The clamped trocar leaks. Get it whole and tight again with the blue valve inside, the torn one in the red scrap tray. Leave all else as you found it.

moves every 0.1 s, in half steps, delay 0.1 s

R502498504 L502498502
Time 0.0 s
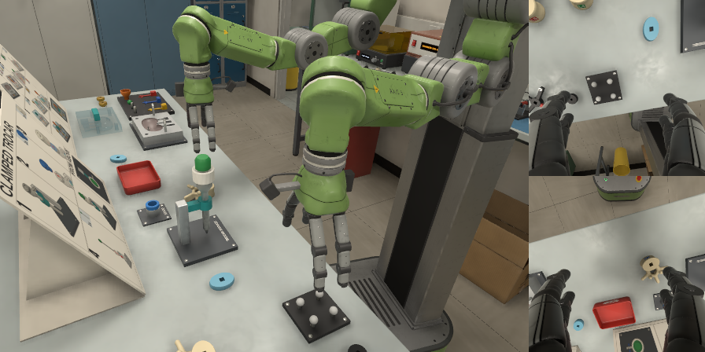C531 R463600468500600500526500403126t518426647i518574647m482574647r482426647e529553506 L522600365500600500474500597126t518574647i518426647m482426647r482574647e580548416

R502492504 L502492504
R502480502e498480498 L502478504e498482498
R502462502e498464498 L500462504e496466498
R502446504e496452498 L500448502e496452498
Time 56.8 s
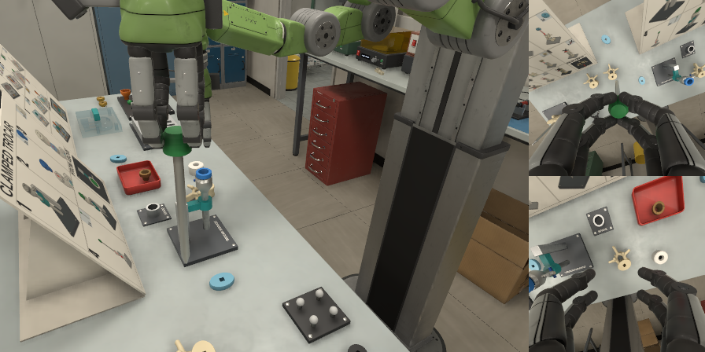C531 R464589447500600499479501598059t519462647i518538647m482538646r482462647e531540485 L478540339500600500494500600001t519509645i518493645m482495645r482506646e542500376

R480554601
R481566593
R483576581
R489578560
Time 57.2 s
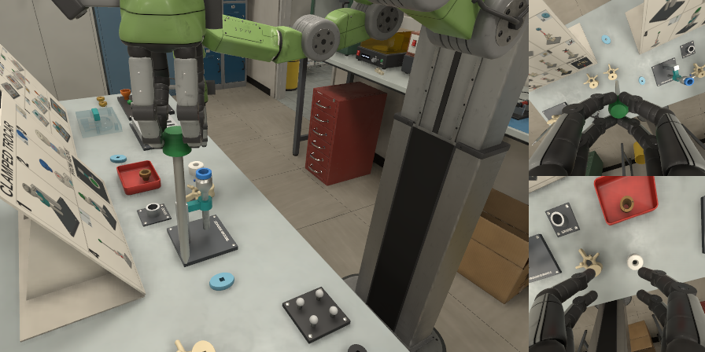C531 R459601466500600499479501598059t519462647i518538647m482538646r482462647e533545491 L478540339500600500494500600001t519509645i518493645m482495645r482506646e542500376

R493576541
R496560521
R499540508
R502522502
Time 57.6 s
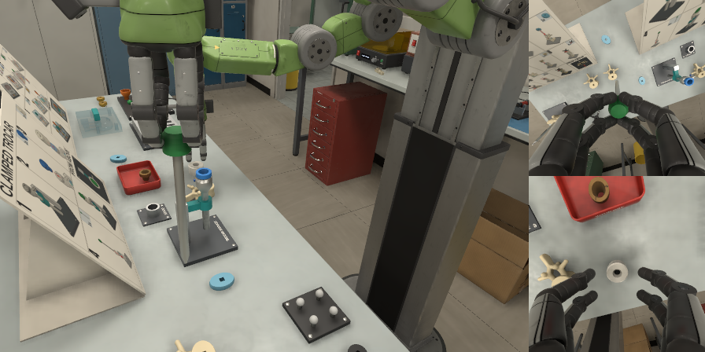C531 R457617474500600500479500598059t519463647i518538647m482538646r482462647e533550493 L478540339500600500494500600001t519509645i518493645m482495645r482506646e542500376

R502512502
hold
hold
hold
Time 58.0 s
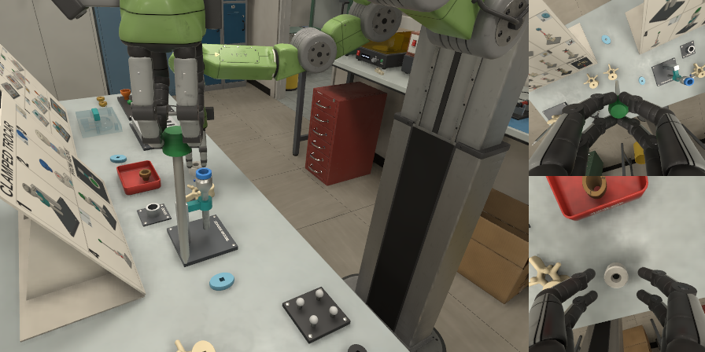C531 R457618474500600500479500598059t519463647i518538647m482538646r482462647e533551493 L478540339500600500494500600001t519510645i518493645m482495645r482506646e542500376

hold
hold
R502500500
hold
hold
R502498500
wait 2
R502514500t500505500i500495500m500496500r500505500
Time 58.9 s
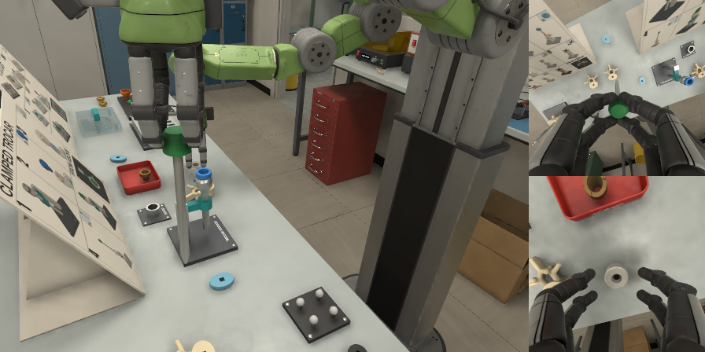C531 R457619474500600500479500598059t519463647i518538647m482538646r482462647e533551493 L478540339500600500494500600001t519509645i518493645m482495645r482506646e542500376

R502530500t500510500i500490500m500490500r500510500
R504538500t500512500i500488500m500488500r500512500
R502532500t500512500i500487500m500488500r500512500
R502522500t500512500i500487500m500488500r500513500
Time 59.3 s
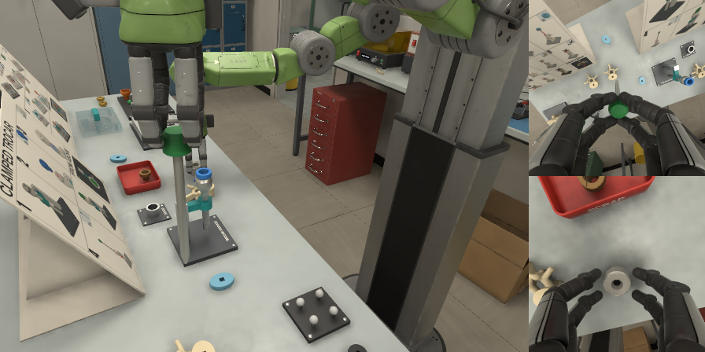C531 R457625474500600500479500598035t519475647i518526647m482526646r482474647e532553493 L478540339500600500494500600001t519510645i518493645m482495645r482506646e542500376

R504512502t500505500i500489500m500489500r500511500
Rt500505500i500494500m500495500r500506500
Rt500505498i500493497m500495498r500507497
Rt500514495i500481492m500483493r500519492
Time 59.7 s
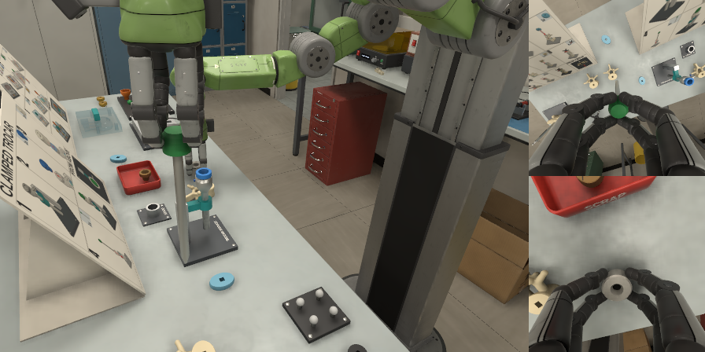C531 R458627474500600500479500598021t519482647i518519647m482520647r482481647e532553493 L478540339500600500494500600001t519510645i518493645m482495645r482506646e542500376

Rt500519491i500473487m500474488r500527487
Rt500514494i500479491m500480492r500521491
hold
hold
Ri500479491m500480492
